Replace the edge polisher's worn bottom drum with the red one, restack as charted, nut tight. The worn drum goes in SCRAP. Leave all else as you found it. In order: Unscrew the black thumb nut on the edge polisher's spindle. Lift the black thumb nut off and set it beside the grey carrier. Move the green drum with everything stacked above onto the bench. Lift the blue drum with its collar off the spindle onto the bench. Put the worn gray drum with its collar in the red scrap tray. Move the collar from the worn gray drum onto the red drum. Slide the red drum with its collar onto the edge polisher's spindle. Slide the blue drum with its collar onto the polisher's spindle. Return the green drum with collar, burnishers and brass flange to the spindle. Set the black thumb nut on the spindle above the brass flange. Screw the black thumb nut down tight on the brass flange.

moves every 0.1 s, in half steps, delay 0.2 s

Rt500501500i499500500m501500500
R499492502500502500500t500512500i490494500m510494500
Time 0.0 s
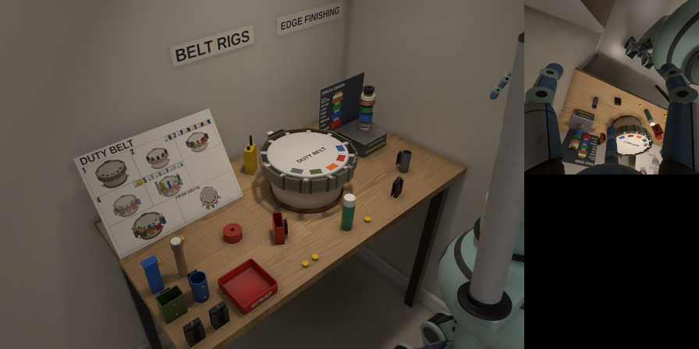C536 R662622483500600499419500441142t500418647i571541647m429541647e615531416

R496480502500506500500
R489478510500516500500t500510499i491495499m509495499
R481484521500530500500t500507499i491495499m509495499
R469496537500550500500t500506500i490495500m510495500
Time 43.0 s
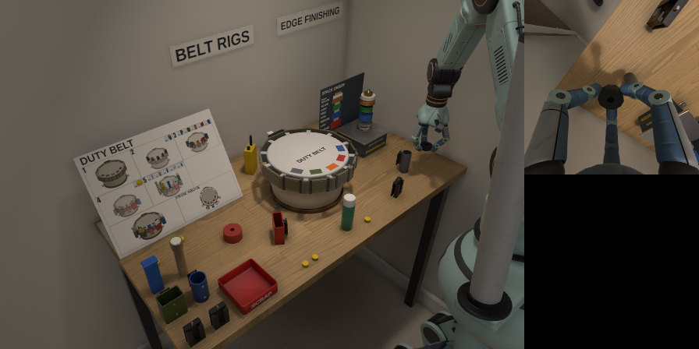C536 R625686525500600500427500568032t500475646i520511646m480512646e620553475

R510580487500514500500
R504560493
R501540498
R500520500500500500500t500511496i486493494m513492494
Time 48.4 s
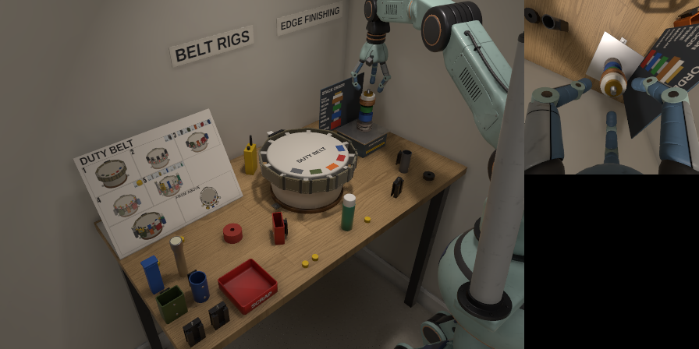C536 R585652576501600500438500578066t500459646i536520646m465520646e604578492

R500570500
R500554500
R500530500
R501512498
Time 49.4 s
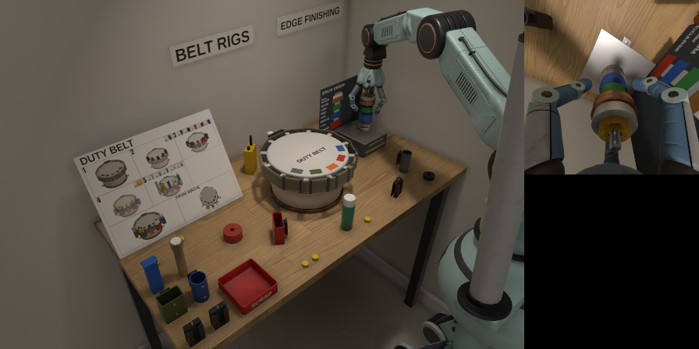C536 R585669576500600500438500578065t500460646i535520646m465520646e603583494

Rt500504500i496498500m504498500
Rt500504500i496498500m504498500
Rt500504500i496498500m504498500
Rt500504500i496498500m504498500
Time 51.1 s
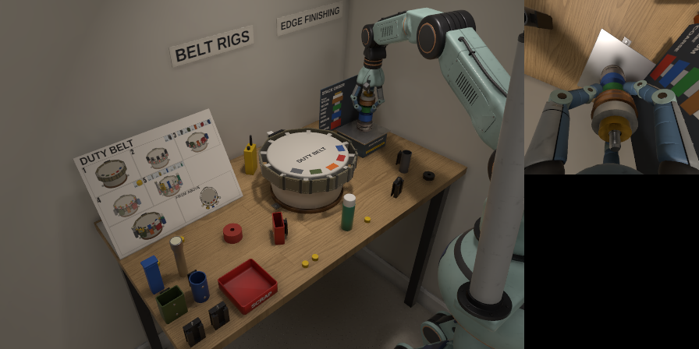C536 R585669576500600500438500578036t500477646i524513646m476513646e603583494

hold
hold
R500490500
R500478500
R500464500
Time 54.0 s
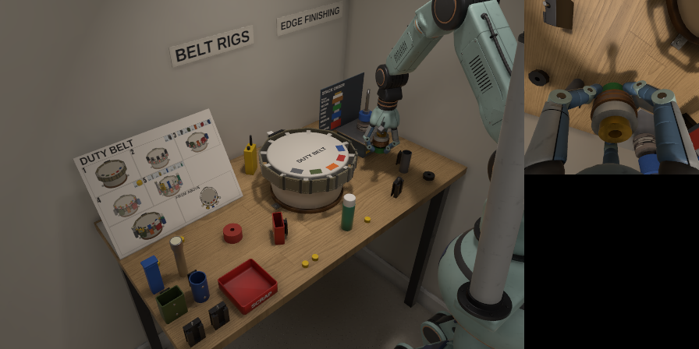C536 R589692536500600500438500578036t500477646i524513646m476512646e603564481

R500554500
R500536500
R500522500
R500510500
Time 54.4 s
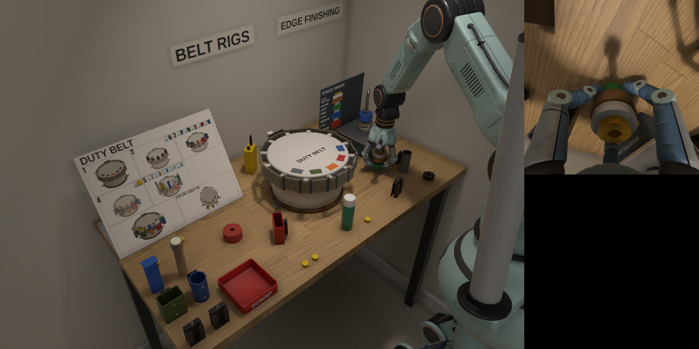C536 R589705536500600500437500578036t500476646i524512646m476512646e601571487

hold
hold
hold
R500504500
R500508500
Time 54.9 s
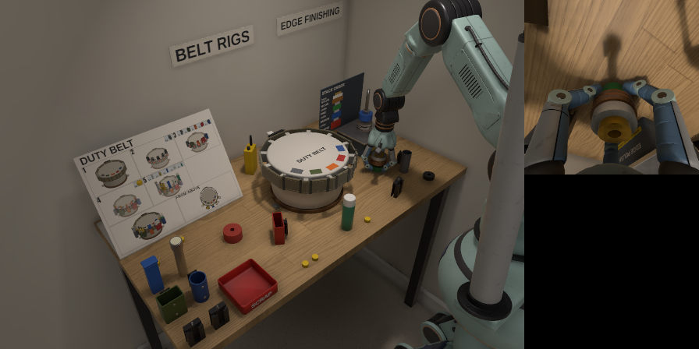C536 R589706536500600500437500578036t500476646i524512646m476512646e601572487

R500510500
R500510500
R500510500
R500498500
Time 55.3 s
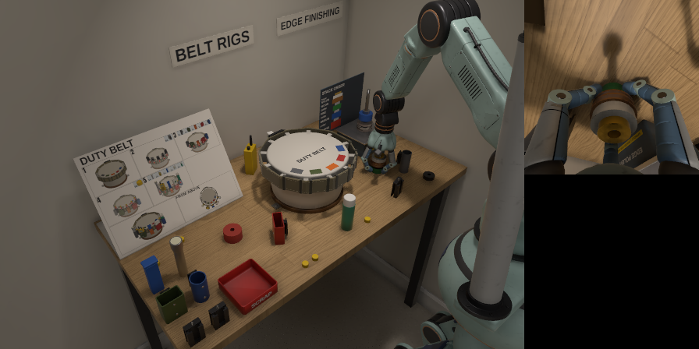C536 R589707536500600500437500578035t500476646i524512646m476512646e601574488

Rt500510497m516491493
hold
hold
hold
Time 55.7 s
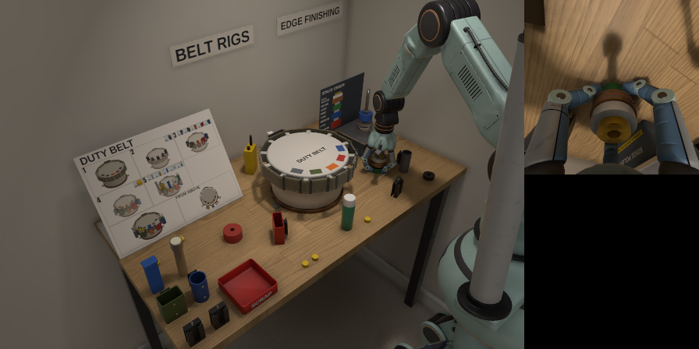C536 R589707536500600500437500578036t500476646i524512646m476512646e601573488

hold
Rt500506498i492496497m508496497
Rt500500499i499500500m501500500
Rt500498500i502501500m498501500
Rt500496500i503502500m497502500
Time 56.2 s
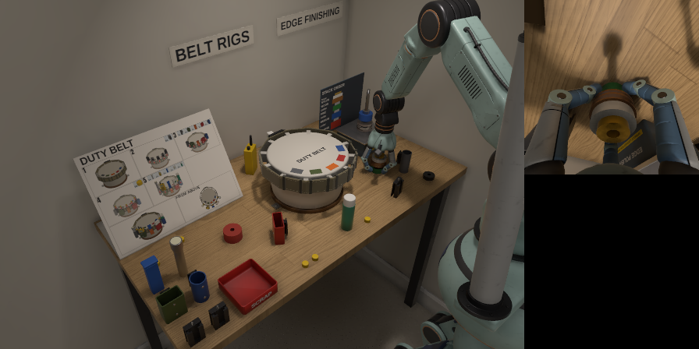C536 R590707536500600500437500578037t500475646i525512646m475512646e601573488

Rt500488500i509506500m491506500
Rt500484500i512508500m488508500
Rt500488500i508506500m492506500
Rt500495500i503503500
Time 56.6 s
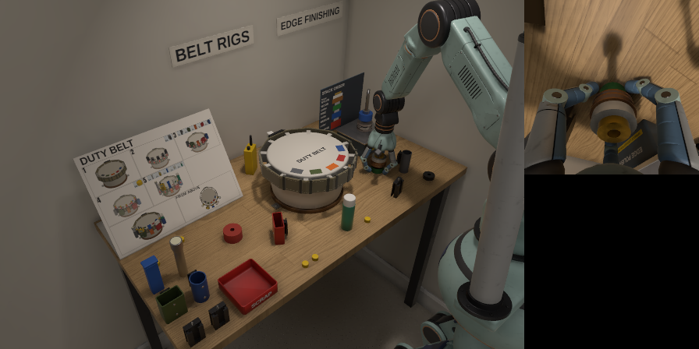C536 R589707536500600500437500578057t500464647i532517646m468517647e601573488

Rm500501500
hold
R500494500
R500480500
R500460500
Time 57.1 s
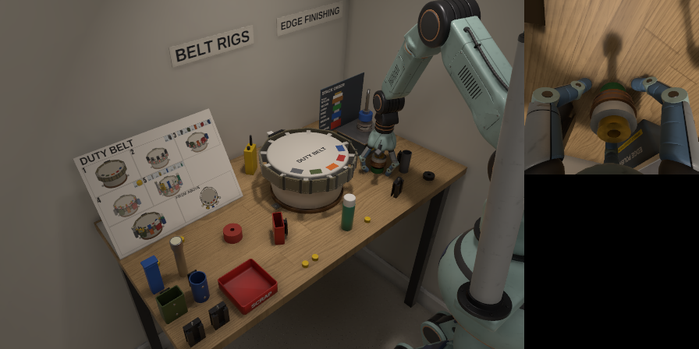C536 R589706536500600500437500578066t500459647i535520646m464520646e601573488

R500438500
R499420502
R499406502
R499402509
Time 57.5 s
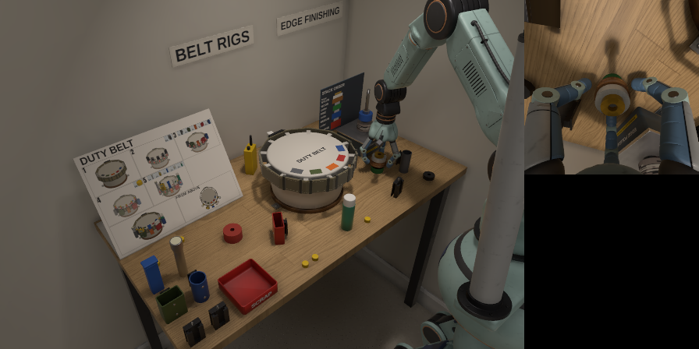C536 R589694536500600501438500578066t500459647i535520646m464520646e602565482

R498402520
R496406535
R493412547
R492420558
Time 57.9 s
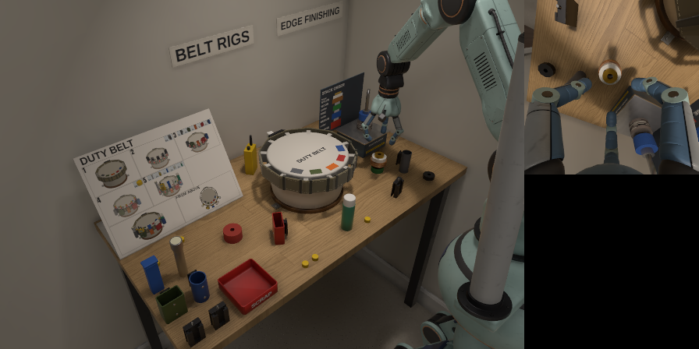C536 R589672540500600501437500578066t500459647i535520646m464520646e605556474

R490424568
R490430573
R491432576
R491434576
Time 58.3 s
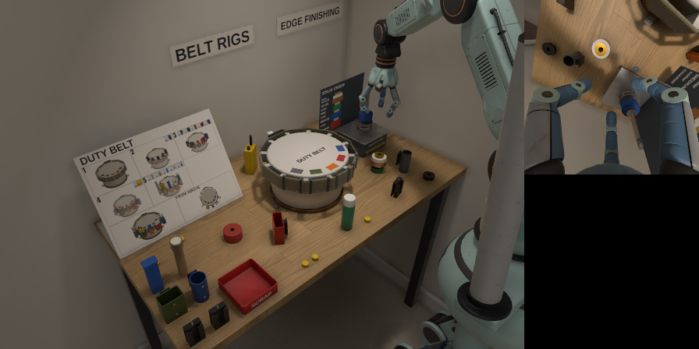C536 R587653556500600500438500578066t500459647i535520646m464520646e606558477

R491440571
R491452562
R494474550
R494500538
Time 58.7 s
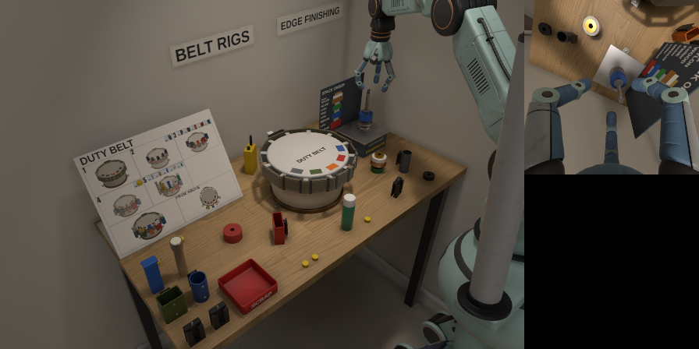C536 R585641569500600500438500578066t500459647i535520646m464520646e605568486

R496524527
R497548517
R500568507
R499582502
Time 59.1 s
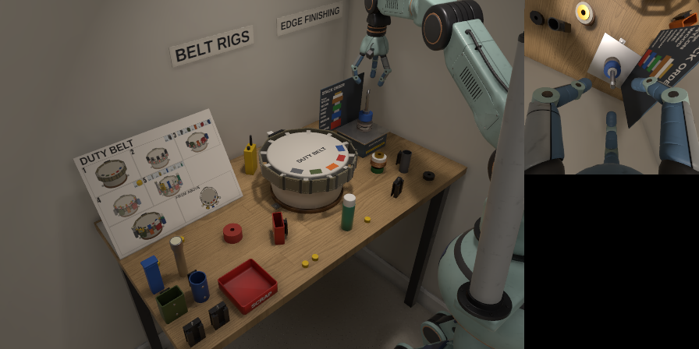C536 R584646576500600500438500578066t500459647i535520646m464520646e604577492

R500584500
R500584500
R500580500
R500566500
